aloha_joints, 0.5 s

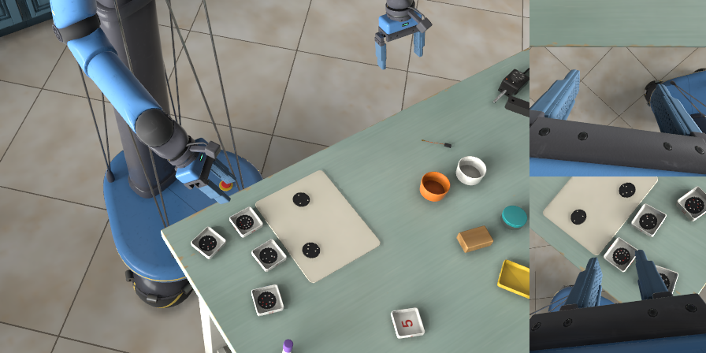R joints 11 -22 113 29 -62 131, 416 -186 135, 56 32 -76, 50 -86 0, 45. L joints 30 4 99 9 -91 124, 468 402 150, 25 -3 -97, -44 -89 -9, 94. Torso joints 845. Base. Camera 989 -751 1342, -36 44 -82, 74 67 3
[0.526, 0.077, 1.723, 0.151, -1.589, 2.169, 1.00, 0.198, -0.387, 1.969, 0.505, -1.075, 2.285, 0.48, 0.845, 0.000, 0.000, 0.000]

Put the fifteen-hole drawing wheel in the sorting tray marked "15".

done
